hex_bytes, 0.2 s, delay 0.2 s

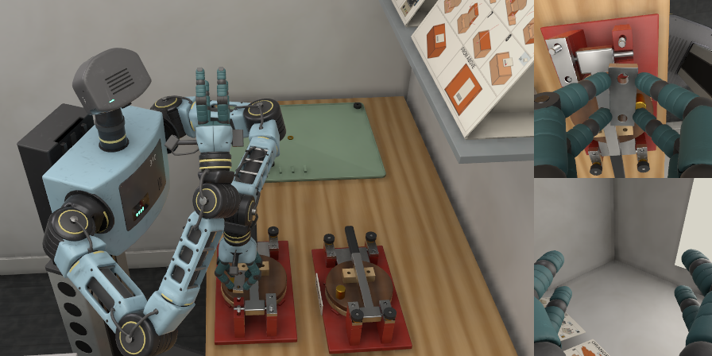R -103 602 1038, -3 -76 65, 3 -65 -76, 99, tips 19 -58 131, 19 58 131, -19 58 131, -19 -58 131. L -69 1113 1016, 0 100 1, -100 0 7, 19, tips 19 17 130, 19 -18 131, -19 -18 130, -19 17 130. Base. Camera 1282, 0 63 78, 100 0 0

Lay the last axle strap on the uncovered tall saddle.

7FC7FD8028008008001BE8008008008008008008008008008008008007FA801805800800800F6F800800800800800800800800800800800800800800800
